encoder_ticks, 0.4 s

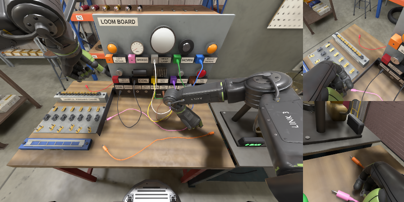R joints 91 23 -118 94 -91 105 36, 432 -223 16, 27 -28 -92, -73 -68 -1, 11, tips 17 28 106, 18 65 108, 6 43 75, -10 41 66, -22 39 60. L joints 120 50 -88 120 -90 103 -34, 439 187 317, 29 -43 -86, -37 -87 31, 11, tips 18 -29 107, 18 -65 108, 6 -44 74, -10 -40 67, -21 -39 59. Torso joints 432. Base. Head 0 47. Camera 103 1 541, 68 0 -73, 0 -100 0
3087,2308,705,3115,1018,3238,2453,11,17,28,106,18,65,108,6,43,75,-10,41,66,-22,39,60,3414,2616,1052,3409,1021,3220,1657,11,18,-29,107,18,-65,108,6,-44,74,-10,-40,67,-21,-39,59,432,0,0,2048,2048,2584

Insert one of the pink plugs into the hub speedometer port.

3088,2312,705,3117,1016,3237,2451,11,17,28,106,18,65,108,6,44,74,-10,41,65,-22,39,59,3415,2612,1053,3407,1023,3221,1659,11,17,-29,107,17,-65,108,6,-44,74,-10,-40,67,-22,-39,59,432,0,0,2048,2049,2584
